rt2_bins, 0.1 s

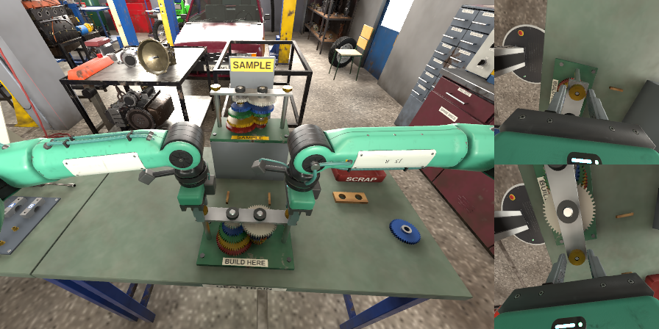R 423 -125 170, 0 1 -100, 100 -8 0, 40. L 441 105 169, 0 0 -100, 100 -3 0, 40. Base. Camera 138 -3 608, 73 -2 -68, -3 -100 0

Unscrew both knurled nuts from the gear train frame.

0 128 128 128 128 128 86 162 128 128 128 128 128 85 162 128 128 128
